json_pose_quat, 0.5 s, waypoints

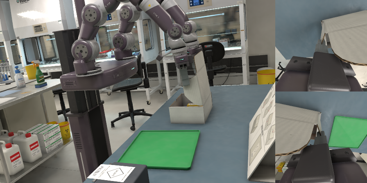R 479 -94 194, 11 0 -99, 38 -92 5, 2. L 473 160 194, 10 1 -99, -36 -93 -5, 2. Base. Camera 802 -1218 461, -43 87 -23, 90 41 -14
{"right": {"position": [0.479, -0.094, 0.194], "rotation": [0.013, 0.979, 0.197, 0.052], "gripper": 0.002}, "left": {"position": [0.473, 0.160, 0.194], "rotation": [0.016, -0.982, 0.182, -0.048], "gripper": 0.002}, "base": [0.000, 0.000, 0.000]}

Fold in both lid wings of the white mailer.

{"right": {"position": [0.453, -0.073, 0.180], "rotation": [-0.042, 0.990, -0.024, 0.133], "gripper": 0.000}, "left": {"position": [0.447, 0.137, 0.179], "rotation": [-0.023, -0.988, -0.041, -0.144], "gripper": 0.000}}
